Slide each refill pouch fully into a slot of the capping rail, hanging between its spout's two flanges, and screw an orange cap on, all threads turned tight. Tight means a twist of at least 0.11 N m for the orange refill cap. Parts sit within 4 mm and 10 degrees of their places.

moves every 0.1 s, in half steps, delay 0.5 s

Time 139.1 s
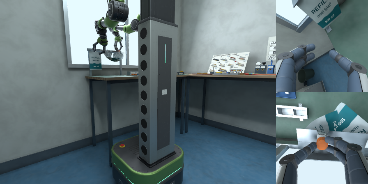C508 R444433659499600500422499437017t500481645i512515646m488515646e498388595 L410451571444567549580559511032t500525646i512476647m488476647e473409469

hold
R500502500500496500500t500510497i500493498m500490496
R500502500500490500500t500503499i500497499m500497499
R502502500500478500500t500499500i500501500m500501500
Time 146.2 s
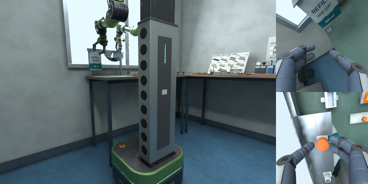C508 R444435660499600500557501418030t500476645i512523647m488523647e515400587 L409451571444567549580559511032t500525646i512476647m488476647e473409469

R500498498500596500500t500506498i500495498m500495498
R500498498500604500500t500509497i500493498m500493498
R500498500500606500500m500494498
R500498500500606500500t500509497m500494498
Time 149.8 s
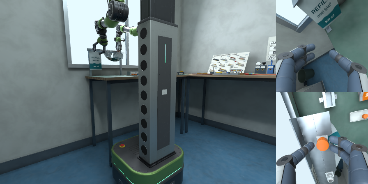C508 R444435660500600500557500418033t500474645i512524646m488524646e515400587 L410451571444567549580559511032t500525646i512476647m488476647e473409469

R502498498500510500500i500496500
R502498500500512500500t500505500i500496500m500496500
R502498500500530500500i500496500m500496500
R500498498500556500500t500504499i500498500m500498500
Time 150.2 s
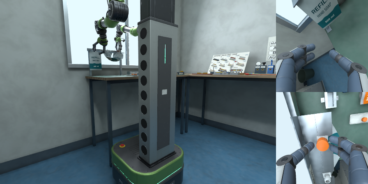C508 R444435660500600500558500419032t500475645i512524646m488524646e515400587 L409451571444567549580559511032t500525646i512476647m488476647e473409469

R502500498500582500500t500509497i500494498m500495499
R500500498500596500500t500511495i500492497m500493497
R502498498500604500500t500510496m500494498
R500498498500606500500t500511496i500491497m500493498
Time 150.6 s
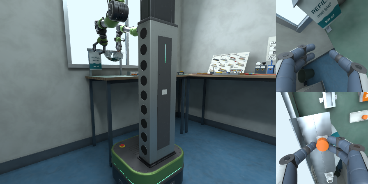C508 R444435660500600500551500414022t500480646i512519646m488519646e515400587 L410451571444567549580559511032t500525646i512476647m488476647e473409469

R500496498502606500500t500509497
R500498498502606500500t500511496i500490497m500492498
R500498498500606500500
R500498500500602500500m500493498
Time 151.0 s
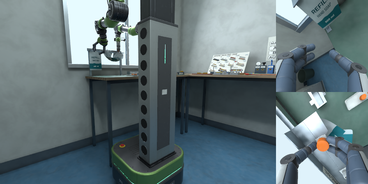C508 R444435660500600499501499400018t500483644i512518646m488517645e510397588 L409451571444567549580559511032t500525646i512476647m488476647e473409469

R500498500500588498500t500510497i500491497m500494498
R500498498500568498500
R500498498498542500500
Rt500509497i500492498m500495498
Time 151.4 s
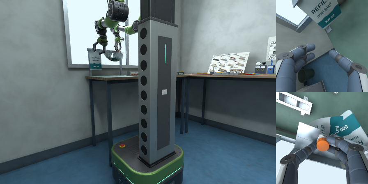C508 R445435660499600500442500419018t500482644i512518646m488517646e502392592 L410451571444567549580559511032t500525646i512476647m488476647e473409469

Ri500493498
R500498498500500500500
Rt500508497m500496498
Rt500507498i500495499m500497499
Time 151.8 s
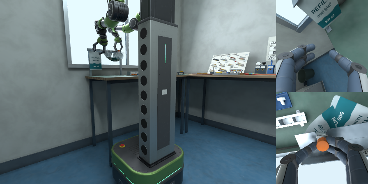C508 R445435660500600501413500452018t500482645i512518646m488517646e497385597 L409451571444567549580559511032t500525646i512476647m488476647e473409469

Rt500504499i500497499m500499500
R500498498500496500500t500501500i500499500
R500498498500490500500t500499500i500501500m500501500
R502498498500478500500t500498500i500502500m500502500
R502498498500464502500t500498500i500504500m500504500
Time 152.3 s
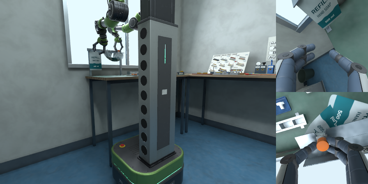C508 R445435660500600500411500454018t500482645i512518646m488517646e496385597 L410451571444567549580559511032t500525646i512476647m488476647e473409469

R502498498500438502500t500497500i500505500m500505500
R502500498500414500500t500496499m500505500
R502500498502396500500t500496499i500503500m500504500
R504500498502388500500t500497500
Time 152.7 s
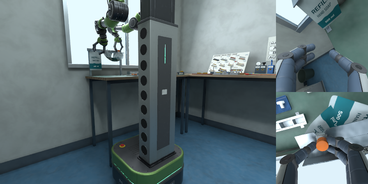C508 R444435660500600500414500449022t500479645i512519646m488518646e497385597 L409451571444567549580559511032t500525646i512476647m488476647e473409469

R504498498502386502500m500502501
R504498498502386500500
R502498498500388500500i500501500
R502498498500390500500
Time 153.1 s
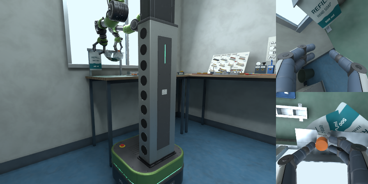C508 R444435660500600499445499417031t500475645i512523646m488523646e502391592 L409451571444567549580559511032t500525646i512476647m488476647e473409469

R502498500500402502500
R502498500502420502500
R502498500502450502500
hold
